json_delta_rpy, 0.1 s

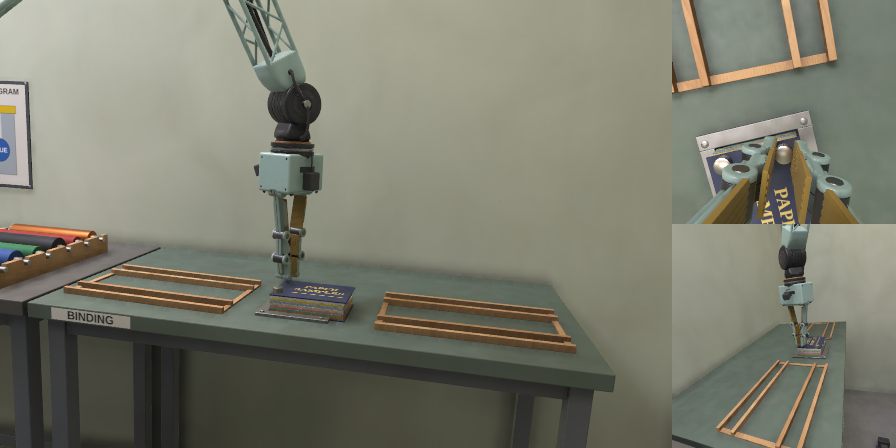R 607 -429 76, 0 0 -100, 98 -22 0, 18. Base. Camera -426 -898 369, 93 33 -17, 34 -94 5

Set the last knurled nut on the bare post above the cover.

{"arm": {"position": {"x": 0.0, "y": 0.0, "z": -2.5}, "grip": 0.05}}
